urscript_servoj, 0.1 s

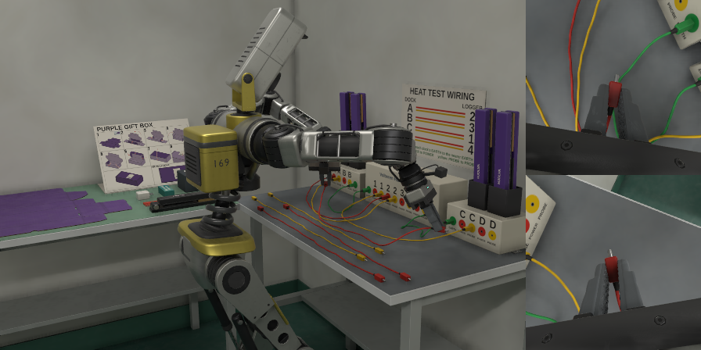R joints 104 64 -119 115 -120 82 -70, 448 -366 895, 29 -40 -87, -80 -60 0, 13. L joints 103 36 -117 114 -111 88 -47, 447 214 895, 30 40 -87, 80 -60 0, 13. Torso joints 379. Base. Camera -602 -1491 1401, 41 88 -23, 90 -43 -3
servoj([1.8209, 1.1142, -2.0707, 2.0139, -2.0964, 1.4314, -1.2222]) # right
rq_move(225) # right
servoj([1.8051, 0.6306, -2.0480, 1.9898, -1.9329, 1.5358, -0.8232]) # left
rq_move(225) # left
set_torso([0.379])
set_base([0.000, 0.000, 0.0000])

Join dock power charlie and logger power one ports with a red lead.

servoj([1.8420, 1.0967, -2.0754, 2.0015, -2.1016, 1.3614, -1.3574]) # right
rq_move(255) # right
servoj([1.8181, 0.6185, -2.0404, 1.9682, -1.9617, 1.4769, -0.9722]) # left
rq_move(255) # left
set_base([0.000, 0.000, -0.0001])
